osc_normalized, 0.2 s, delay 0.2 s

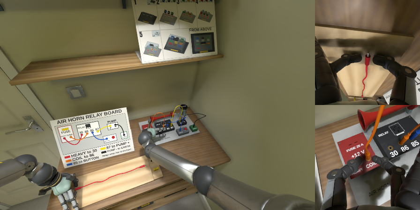R 725 -72 56, 72 -21 -66, -25 -97 4, 18, tips 0 -18 145, 23 101 130, 0 17 146, -23 99 132. L 444 366 11, 0 -22 -98, 98 17 -4, 20, tips 0 19 129, 23 -98 133, 0 -18 131, -23 -102 129. Base. Camera 139 -13 792, 75 -14 -64, -18 -98 0

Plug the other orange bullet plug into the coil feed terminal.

[0.021, -0.005, 0.026, 0.015, 0.004, 0.000, 0.67, 0.000, 0.000, 0.000, 0.000, 0.000, 0.000, 0.000, 0.000, 0.000, 0.000, 0.000, 0.000, 0.000, 0.000, 0.000, 0.000, 0.000, 0.000, 0.63, 0.000, 0.000, 0.000, 0.000, 0.007, 0.008, 0.000, 0.000, 0.000, 0.000, 0.000, 0.000, 0.000, 0.000, 0.000]
